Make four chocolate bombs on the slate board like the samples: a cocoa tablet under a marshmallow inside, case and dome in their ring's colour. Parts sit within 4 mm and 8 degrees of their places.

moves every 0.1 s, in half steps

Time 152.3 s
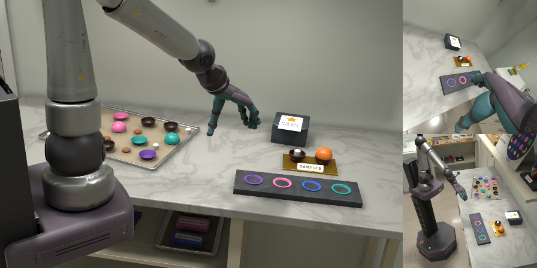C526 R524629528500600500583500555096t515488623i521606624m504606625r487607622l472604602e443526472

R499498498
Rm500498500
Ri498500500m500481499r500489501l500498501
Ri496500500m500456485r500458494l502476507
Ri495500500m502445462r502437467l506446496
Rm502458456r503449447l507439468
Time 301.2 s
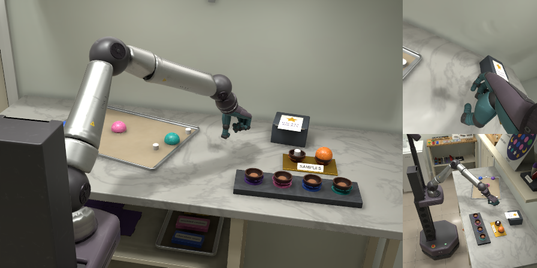C526 R531675607500600500561500579019t517523606i517571607m506543574r490540566l479539560e446590541

R391514587
R393514586500496500500e432528532
R392516584500494500500e432532532
R397518581e438536530
R408520573500496500500e446538528
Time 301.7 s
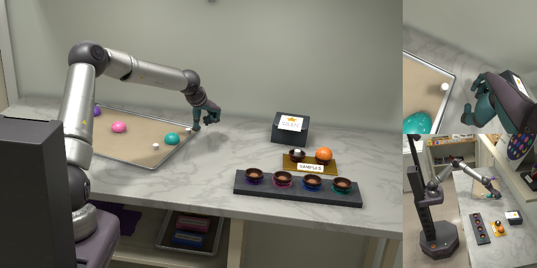C526 R507678626500600500558500582019t517523606i517571607m506543574r490540566l479539560e431596547

R430524556e461534523
R451528537501498502500e476528518
R476520518
hold
hold
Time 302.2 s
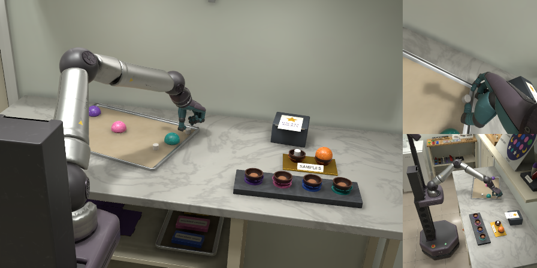C526 R496683635500600500557500582019t517523606i517571607m506543574r490540566l479539560e425601551

R499500498
hold
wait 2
R503500497
hold
hold
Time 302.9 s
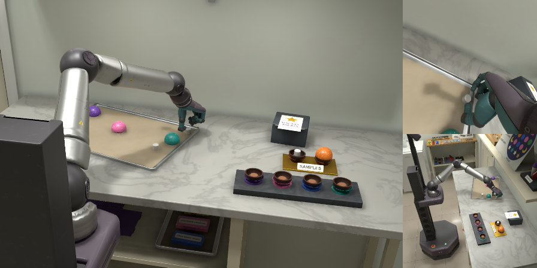C526 R496683635500600500557500582019t517523606i517571607m506543574r490540566l479539560e426601551

hold
R501508497
R501518497
R501522497
R501518497
hold
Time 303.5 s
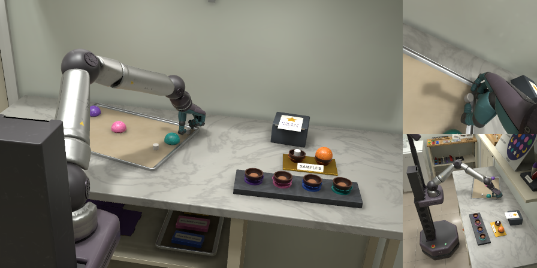C526 R497687635500600500557500582019t517523606i517571607m506543574r490540566l479539560e426602551

R501504497
hold
hold
hold
Rt500505500i500495500
hold
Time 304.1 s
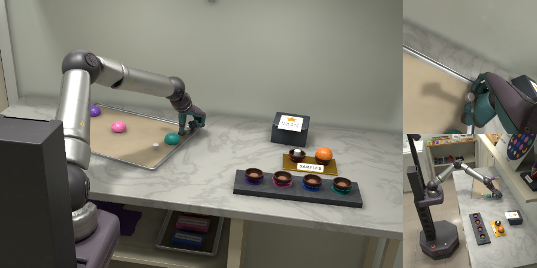C526 R497688635500600500557500582018t517524606i517570607m506543574r490540566l479539560e427602552

hold
Rt501502500i501495500
hold
Rt500502500i500495500
Rt500503500i500495500
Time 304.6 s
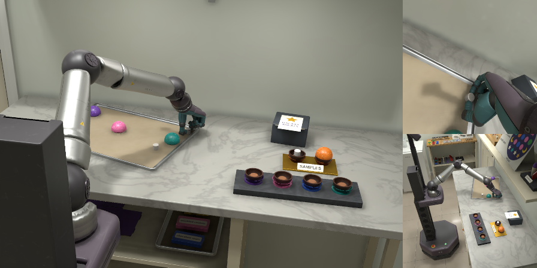C526 R497687635500600500557500582010t518528606i518563607m506543574r490540566l479539560e426602552

Rt500503500i500495500
Rt500499499i500500499m500500499l500500499
Rt500499499m500500498r500501499
R501496497r500501498l500500498
R503478495t500502500i500498500m500500498
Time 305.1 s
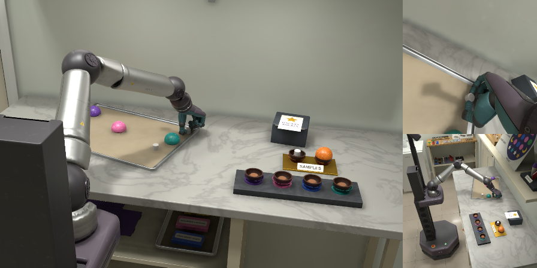C526 R497687635500600500557500582009t517529606i518562607m507543573r490541565l479539559e426602552

R508460485
R526456456
R546466425500502500500
R560474399e529444459
R566478389500504500500
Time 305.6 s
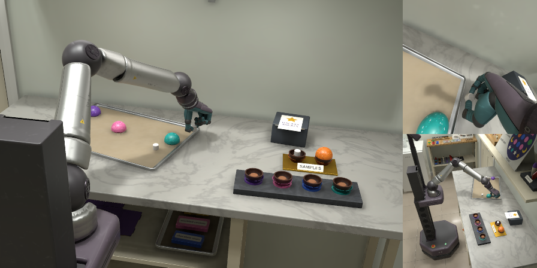C526 R503680624500600500558500582007t517530606i518561608m507543572r490541564l478539558e429593546

R568480384500504500500
R570480383500506500500
R570478383500506500500
R568478384500506500500
R568478384e539464452
